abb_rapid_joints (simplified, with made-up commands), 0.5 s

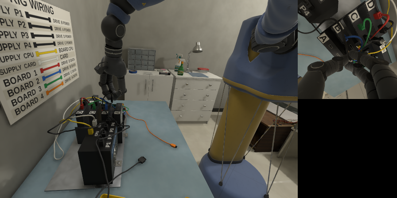R joints 115 35 94 93 59 25 -99, 242 -1003 998, -19 -7 -98, -56 -81 17, 0, tips 0 -8 176, 15 12 178, -15 3 176. Torso joints 684. Base. Camera 787 -902 1231, -91 9 -41, 7 100 7
MoveAbsJ [115.0,34.7,94.0,92.5,58.9,24.9,-99.1], v10, fine, tool0;
g_MoveTo 0.0;
Set_thumb [0.0,-7.6,175.9];
Set_index [15.2,12.0,178.2];
Set_middle [-15.2,2.8,175.8];
Set_torso [684.1];
Set_base [0.0,0.0,0.0];

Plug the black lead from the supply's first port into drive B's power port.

MoveAbsJ [113.9,35.2,94.6,91.3,57.4,23.2,-98.1], v50, fine, tool0;
Set_thumb [0.0,5.6,169.8];
Set_index [15.2,-4.0,171.1];
Set_middle [-15.2,-4.9,172.1];
